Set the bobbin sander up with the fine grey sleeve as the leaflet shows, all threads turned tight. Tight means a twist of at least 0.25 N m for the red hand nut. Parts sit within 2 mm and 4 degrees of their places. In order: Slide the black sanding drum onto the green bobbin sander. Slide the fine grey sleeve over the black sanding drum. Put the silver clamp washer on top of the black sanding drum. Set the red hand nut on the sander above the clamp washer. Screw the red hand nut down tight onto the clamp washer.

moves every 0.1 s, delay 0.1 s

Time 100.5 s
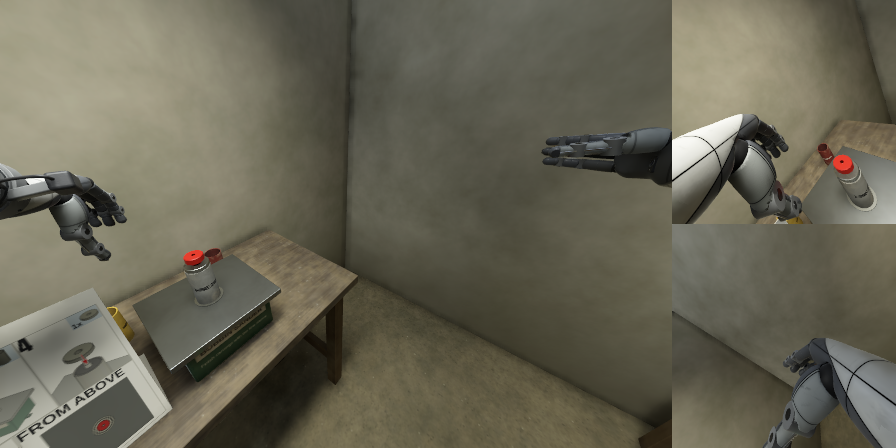C530 R595518348422511562563513577104t509490633i525612635m507613635r489613631e644587271 L404550331495595530542530414066t512490634i525408635m506409635r489408632e353515234

hold
hold
hold
hold
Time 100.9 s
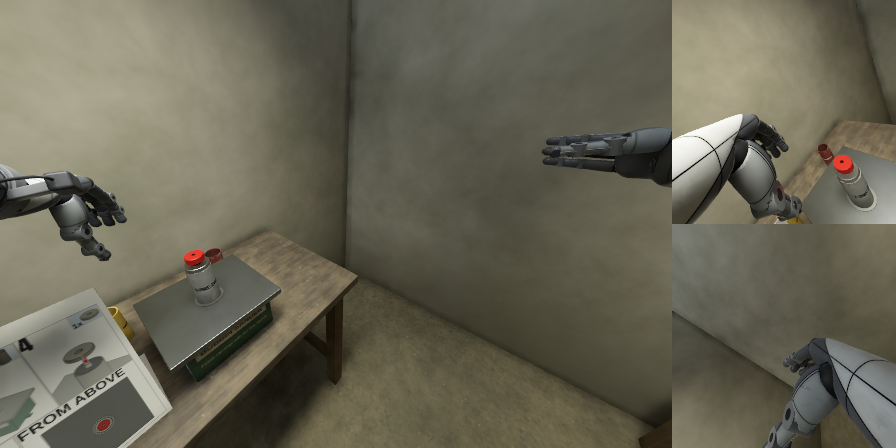C530 R595518348422511562563513577104t509490633i525612635m507613635r489613631e644587271 L404550331495595530542530414066t512490634i525408635m506409635r489408632e353515234

hold
hold
hold
hold
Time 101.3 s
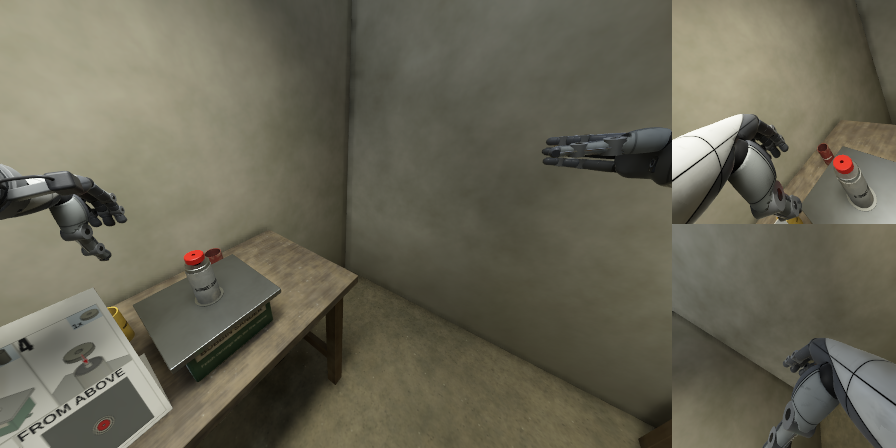C530 R595518348422511562563513577104t509490633i525612635m507613635r489613631e644587271 L404550331495595530542530414066t512490634i525408635m506409635r489408632e353515234

done
